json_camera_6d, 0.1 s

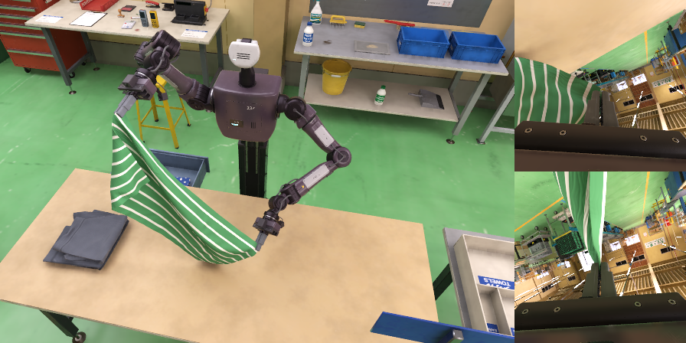R -410 -176 1039, -41 83 -38, 83 17 -53, 2. L 0 315 1438, -43 86 -30, 70 10 -71, 2. Base. Camera 2217, 1 -70 -72
{"right": {"position": [-0.410, -0.176, 1.039], "rotation": [0.372, 0.534, 0.759, 0.830, 0.174, -0.530], "gripper": 0.002}, "left": {"position": [0.000, 0.315, 1.438], "rotation": [0.577, 0.508, 0.640, 0.698, 0.102, -0.709], "gripper": 0.002}, "base": [0.000, 0.000, 0.000]}

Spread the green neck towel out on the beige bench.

{"right": {"position": [-0.434, -0.164, 1.061], "rotation": [0.418, 0.495, 0.762, 0.831, 0.130, -0.541], "gripper": 0.000}, "left": {"position": [0.037, 0.304, 1.419], "rotation": [0.652, 0.471, 0.594, 0.652, 0.051, -0.756], "gripper": 0.000}, "base": [0.000, 0.000, 0.000]}
